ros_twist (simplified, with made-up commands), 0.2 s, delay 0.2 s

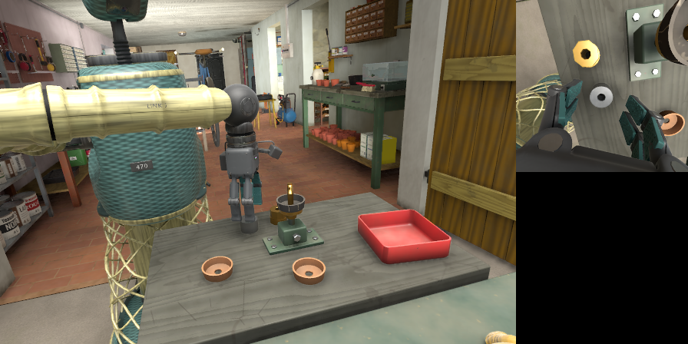R 489 235 60, 0 0 -100, 88 -48 0, 75. Camera 1110 90 362, -91 26 -33, 30 95 -8

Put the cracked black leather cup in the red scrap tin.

twist: {linear: {x: 0.135, y: 0.101, z: 0.132}, angular: {x: 0.00, y: 0.00, z: 0.00}}
gripper: {position: 0.074}
